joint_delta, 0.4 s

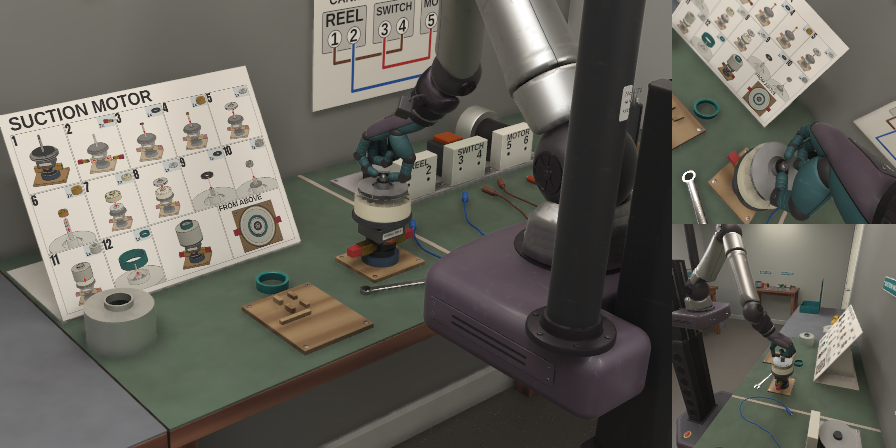R joints 10 45 -21 101 -94 -35 69, 568 -154 151, 0 0 -100, 97 26 0, 10, tips 17 29 106, 17 65 108, 6 43 73, -10 40 66, -22 39 59. Torso joints 787. Base. Camera -594 898 808, 70 -57 -43, -63 -78 2

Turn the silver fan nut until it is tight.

R502501500498498496497493t501505501i500493500m500500500r500500500l500500500 B500500500
